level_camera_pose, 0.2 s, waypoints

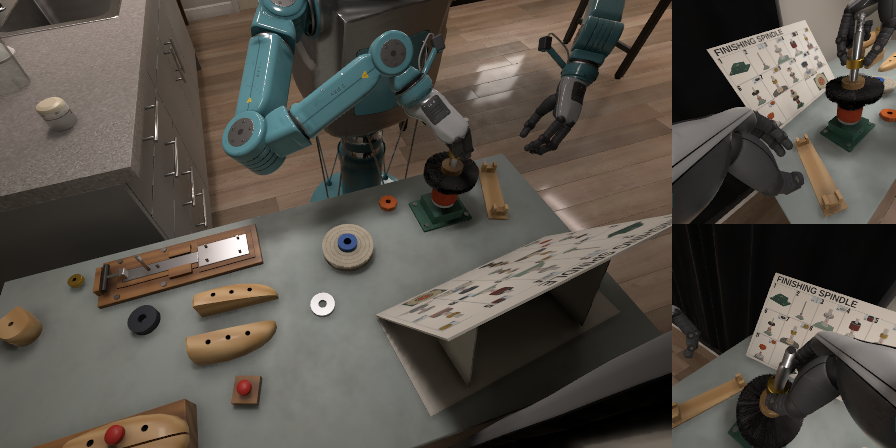R 210 466 524, 41 89 20, 44 0 -90, 14, tips 15 26 124, 15 65 125, 7 45 63. L 400 530 618, -46 89 0, 0 0 100, 33, tips 15 -23 124, 23 -71 125, 7 -71 125. Base. Camera 661, -4 80 60, 100 5 0
R552617381541589520544500410014t500500500i500500500m500500500 L600633404454589500500500600033t500500500i500500500m500500500 B500500500

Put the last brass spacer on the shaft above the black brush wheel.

R552622381541589520544500410000t501511498i502491498 L600633404454589500500500600034t501499500m500499500
